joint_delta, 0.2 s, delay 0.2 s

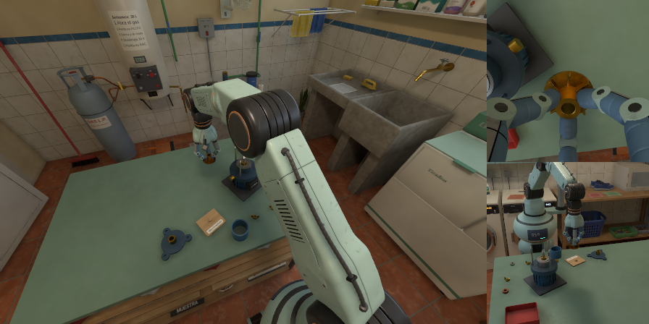R joints -12 43 65 -1 68 -37, 615 126 1054, 0 0 -100, 65 76 0, 18, tips 0 -16 146, 15 9 146, -14 9 146. Torso joints 320. Base. Camera 44 182 1573, 66 -25 -71, -35 -94 0

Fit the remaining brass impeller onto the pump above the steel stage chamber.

R590438534506531408485t500510496i488492494m511491493
